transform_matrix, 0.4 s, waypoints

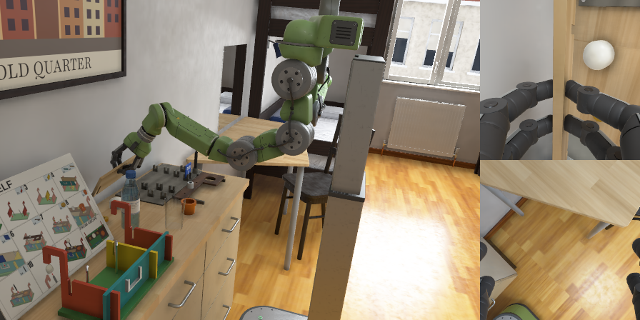R 161 -722 225, 34 -28 -90, -71 -71 -5, 126, tips 18 -74 147, 18 74 147, -18 74 147, -18 -74 147. L 652 183 164, 58 5 -81, -81 -6 -58, 2, tips 19 9 145, 18 -9 145, -18 -9 145, -18 9 146. Base. Camera -92 1393 686, 24 -92 -32, -96 -28 9
right matrix: 0.620 -0.706 0.343 0.161 -0.650 -0.706 -0.279 -0.722 0.439 -0.050 -0.897 0.225; gripper: 0.126; thumb: 0.018 -0.074 0.147; index: 0.018 0.074 0.147; middle: -0.018 0.074 0.147; ring: -0.018 -0.074 0.147
left matrix: 0.079 -0.811 0.580 0.652 -0.997 -0.065 0.046 0.183 0.001 -0.582 -0.813 0.164; gripper: 0.002; thumb: 0.019 0.009 0.145; index: 0.018 -0.009 0.145; middle: -0.018 -0.009 0.145; ring: -0.018 0.009 0.146
base: 0.000 0.000 0.000

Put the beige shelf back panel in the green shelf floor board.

right matrix: 0.620 -0.706 0.343 0.161 -0.651 -0.706 -0.278 -0.722 0.439 -0.051 -0.897 0.225
left matrix: 0.070 -0.854 0.515 0.623 -0.998 -0.060 0.036 0.210 0.000 -0.516 -0.856 0.276; gripper: 0.000; thumb: 0.019 -0.027 0.118; index: 0.018 0.040 0.100; middle: -0.018 0.038 0.104; ring: -0.018 -0.041 0.099
